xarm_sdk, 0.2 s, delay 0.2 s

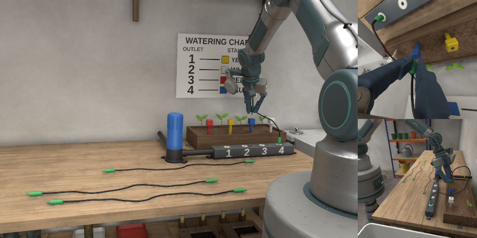R 771 -166 166, 38 -26 -89, 63 78 4, 11. Base. Camera -401 451 405, 94 -25 -22, -25 -97 3
arm.set_servo_cartesian([771.1, -165.8, 166.3, 177.5, 27.6, 140.1])
arm.set_gripper_position(101)
base.move(0.0, 0.0, 0.0)

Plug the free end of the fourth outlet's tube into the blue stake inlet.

arm.set_servo_cartesian([778.6, -171.5, 146.8, 177.5, 27.7, 140.1])
arm.set_gripper_position(0)
base.move(0.1, -0.2, 0.0)
